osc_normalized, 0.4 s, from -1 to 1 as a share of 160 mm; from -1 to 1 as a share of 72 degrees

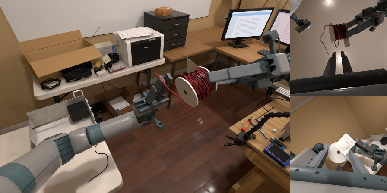R 492 -41 528, -42 91 -8, 65 24 -72, 73. L 534 62 489, -22 -33 92, 75 -66 -6, 18. Head 14 39. Camera 139 21 746, 75 19 -63, 25 -97 0

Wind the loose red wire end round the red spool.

[0.000, 0.000, 0.000, 0.000, 0.000, 0.000, 0.01, 0.000, 0.000, 0.000, 0.000, 0.000, 0.000, 0.71, 0.000, 0.000]
